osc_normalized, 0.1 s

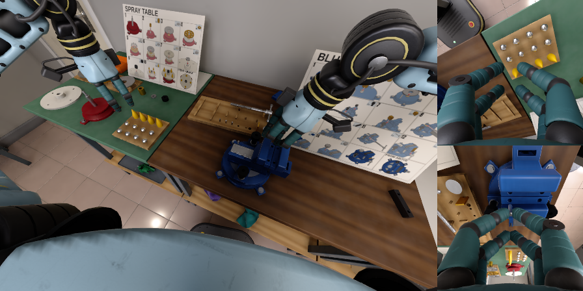R 375 -78 161, 6 28 -96, -98 21 0, 1, tips 18 -7 131, 19 9 131, -19 6 130, -19 -6 130. L 399 350 181, 0 0 -100, 62 79 0, 16, tips 19 17 131, 19 -16 131, -19 -16 131, -19 16 131. Base. Camera 123 14 456, 55 11 -83, 19 -98 0

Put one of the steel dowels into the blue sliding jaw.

[0.001, 0.000, -0.013, 0.000, 0.000, 0.000, 1.00, 0.000, 0.000, 0.000, 0.000, 0.000, 0.000, 0.000, 0.000, 0.000, 0.000, 0.000, 0.000, 0.000, 0.000, 0.000, 0.000, 0.000, 0.000, 0.71, 0.000, 0.000, 0.000, 0.000, 0.000, 0.000, 0.000, 0.000, 0.000, 0.000, 0.000, 0.000, 0.000, 0.000, 0.000]
